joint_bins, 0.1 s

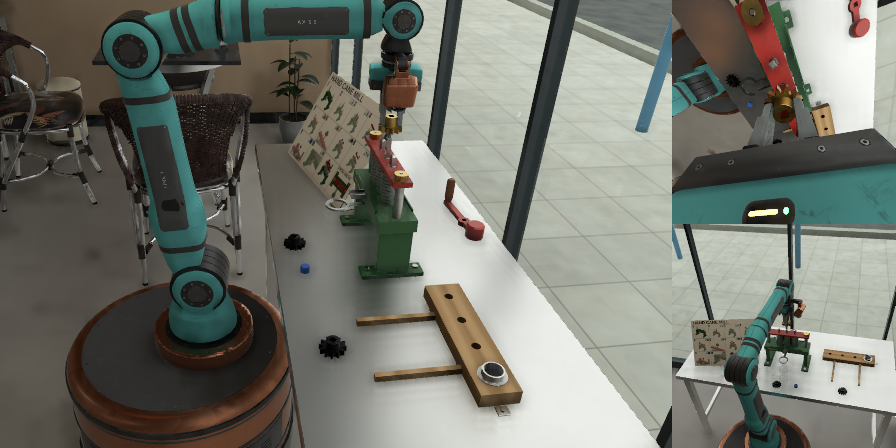R joints 5 -14 101 0 93 92, 511 -43 338, 0 0 -100, 99 -13 0, 27. Base. Camera 156 -1301 810, 16 85 -50, 99 -16 5

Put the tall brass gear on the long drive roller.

128 128 128 128 127 128 36 128 128 128
